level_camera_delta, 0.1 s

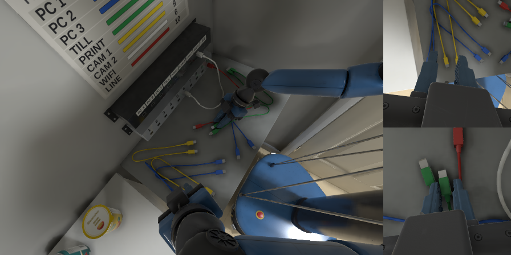R 31 642 323, -56 80 -23, -38 0 92, 20. L -73 407 28, -29 87 39, 80 0 60, 28. Base. Camera 1464, -11 90 43, 99 13 0

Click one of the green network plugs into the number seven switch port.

R497502499501500500480 L499500500 B500500500
